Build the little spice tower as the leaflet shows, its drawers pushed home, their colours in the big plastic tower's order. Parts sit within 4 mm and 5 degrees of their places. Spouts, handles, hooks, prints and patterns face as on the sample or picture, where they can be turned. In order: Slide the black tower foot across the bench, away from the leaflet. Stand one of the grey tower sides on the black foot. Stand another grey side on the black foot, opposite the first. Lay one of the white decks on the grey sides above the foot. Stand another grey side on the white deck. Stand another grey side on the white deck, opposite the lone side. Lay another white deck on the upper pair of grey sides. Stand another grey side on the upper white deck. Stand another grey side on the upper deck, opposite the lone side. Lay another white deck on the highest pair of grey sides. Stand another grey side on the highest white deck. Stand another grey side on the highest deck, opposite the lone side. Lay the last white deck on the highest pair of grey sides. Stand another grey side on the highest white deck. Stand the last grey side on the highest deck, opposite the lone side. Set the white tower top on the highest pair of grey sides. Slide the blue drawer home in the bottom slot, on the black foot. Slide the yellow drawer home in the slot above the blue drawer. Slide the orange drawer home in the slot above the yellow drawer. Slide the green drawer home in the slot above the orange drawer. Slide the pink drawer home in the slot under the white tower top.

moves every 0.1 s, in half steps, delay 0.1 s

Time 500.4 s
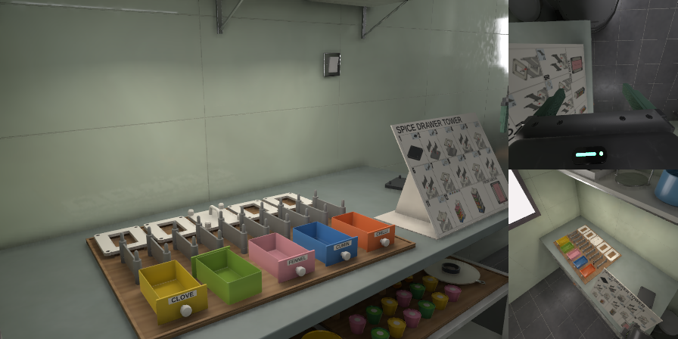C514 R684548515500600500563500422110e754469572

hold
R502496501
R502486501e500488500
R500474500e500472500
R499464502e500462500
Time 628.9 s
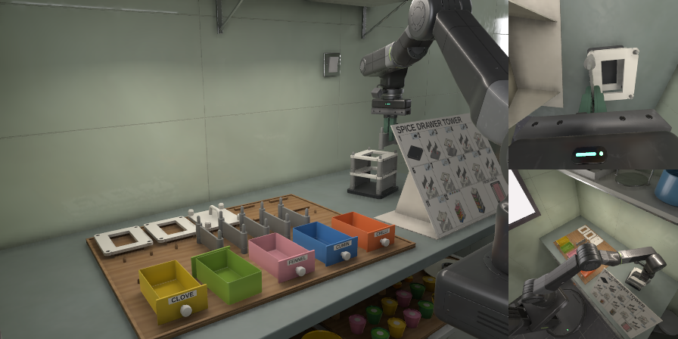C514 R609559570500600500427500568003e603475481

hold
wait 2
R497498494
R494498495
hold
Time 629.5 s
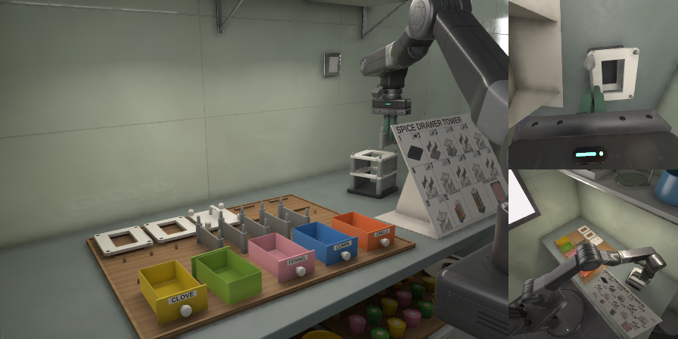C514 R609559569500600500427500568003e603475480

R500498497
hold
hold
hold
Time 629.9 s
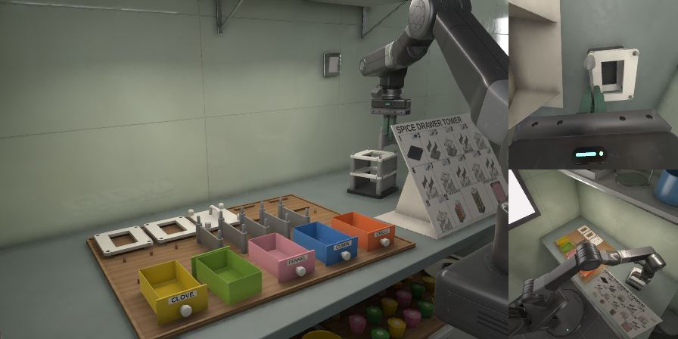C514 R609559569500600500427500568003e603475480

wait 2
R500512497
R500524497
R500526497
R500518497
R500516497
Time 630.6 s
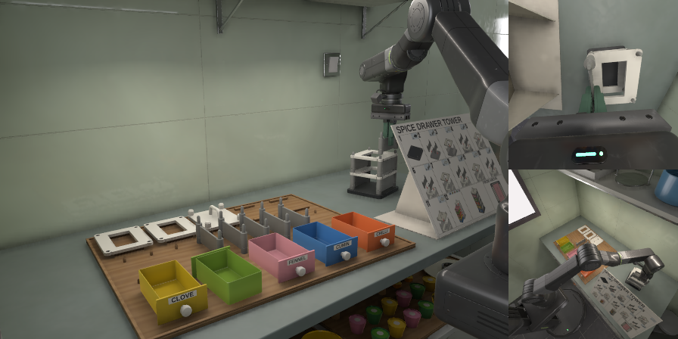C514 R609564569500600500427500568003e603476481

R500516497
R498520496
R500524497
hold
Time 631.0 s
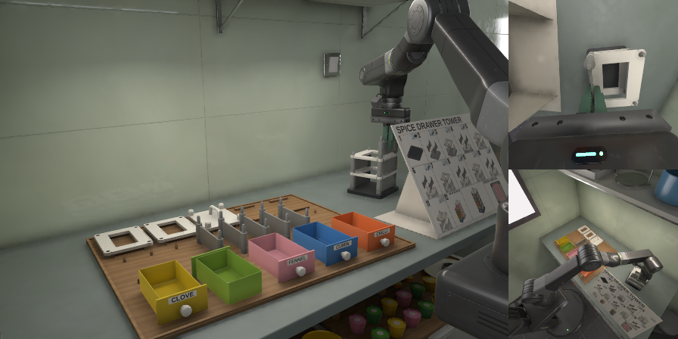C514 R609566569500600500427500568004e603477482

hold
R500508497
R500504497
R500502497
hold
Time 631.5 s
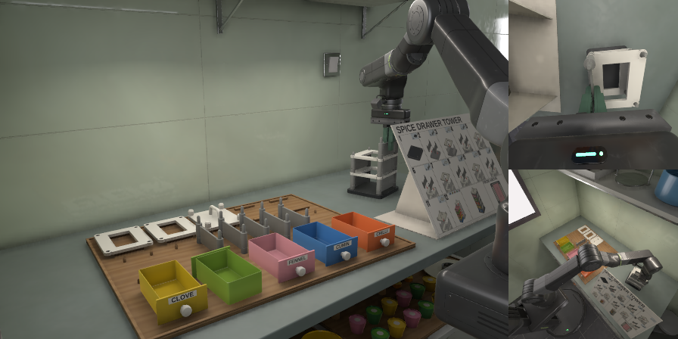C514 R609567569500600500427500568003e603478482

hold
R500502497500500500537
R500500497
hold
R500498497
hold
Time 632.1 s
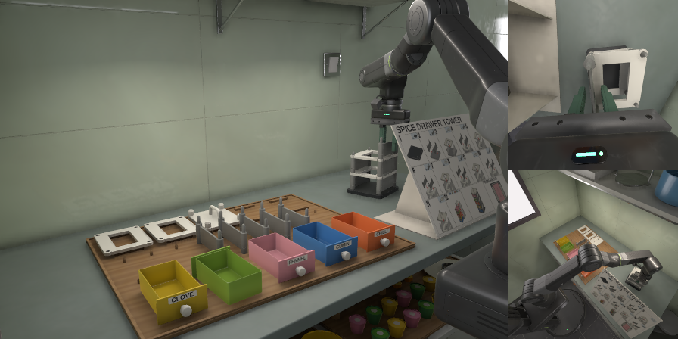C514 R609567569500600500427500568038e603478482

hold
hold
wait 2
R500470497
R498440496
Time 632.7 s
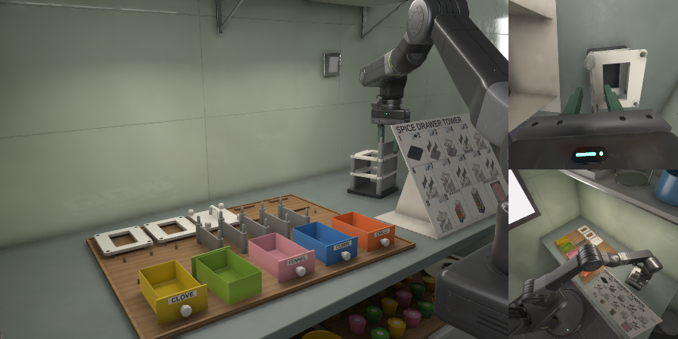C514 R609567569500600500427500568040e603477482

R497420494
R490414490
R468426473500496500500
R443444453501492499500
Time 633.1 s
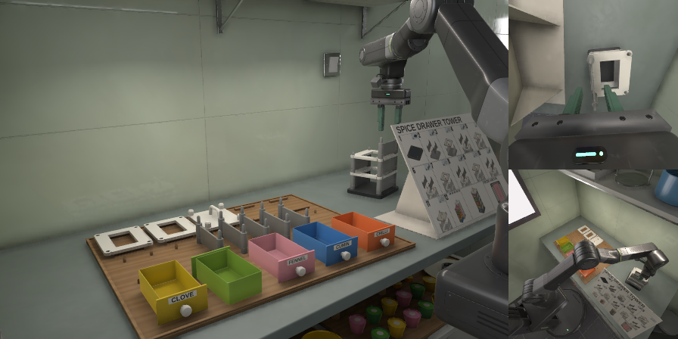C514 R607549568500600500426500568040e603472478

R427464441503488497500
R420478434503484497500
R417490434501482499500
R417496434504480498500
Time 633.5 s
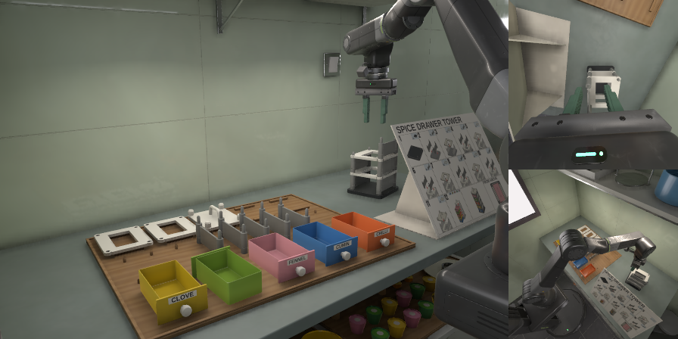C514 R591543555502600502420500560040e596459466

R417502434504478498500
R417504431504478498500
R415506433504478498500
R417508434504476498500
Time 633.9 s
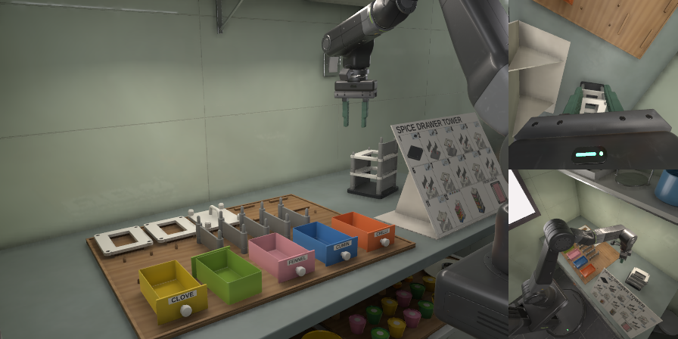C514 R572544541502600506411500545040e589451455

R417510434504476498500
R417512434504476498500
R417512434504474498500
R418514435506474500500
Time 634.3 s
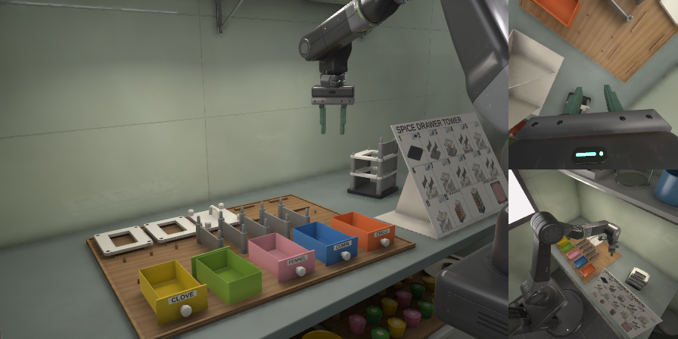C514 R554546527503599510404500528040e582446444

R418516435506474500500
R417516434506474500500
R418518435506474500500
R418518435506474500500
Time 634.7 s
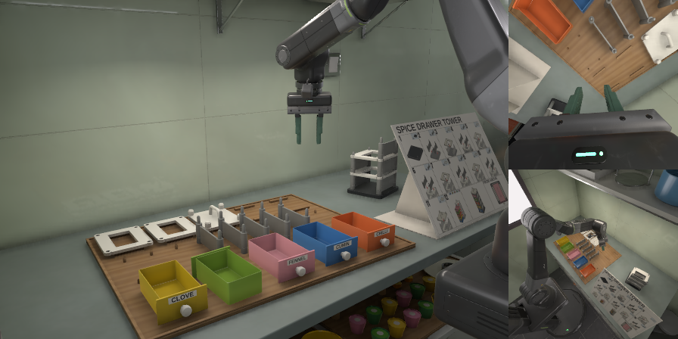C514 R535550512501599515400500508040e575445436

R418518435504474501500
R418520435504474501500
R418522435504474501500
R418522435506476503500
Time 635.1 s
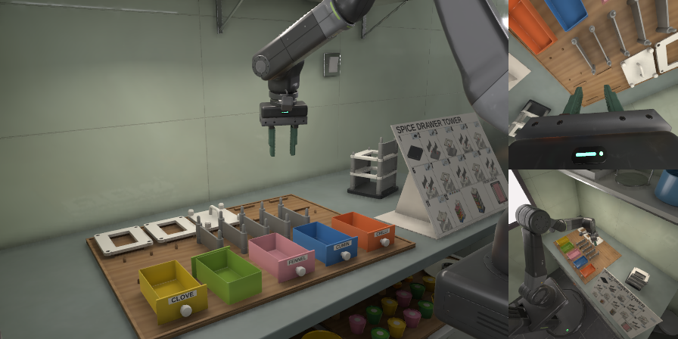C514 R516555498498598518401500488040e567445429

R420522437506476503500
R420524437504476501500
R418526438503478503500
R418528438504478504500
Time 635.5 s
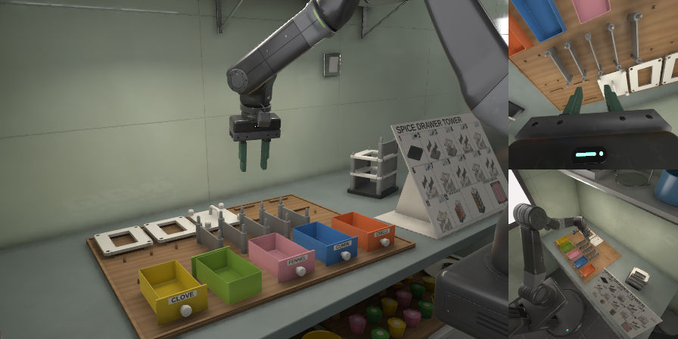C514 R498560484494597521405501470040e558448423

R421532438504478504500
R425542439503480503500
R434552447503482503500
R445556457503484503500
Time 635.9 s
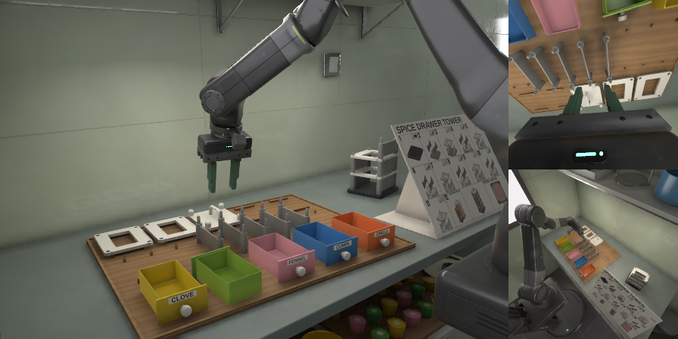C514 R480569471488597523411500455040e548453418

R465550470501488501500
R484538485501492501500
R497520494
hold
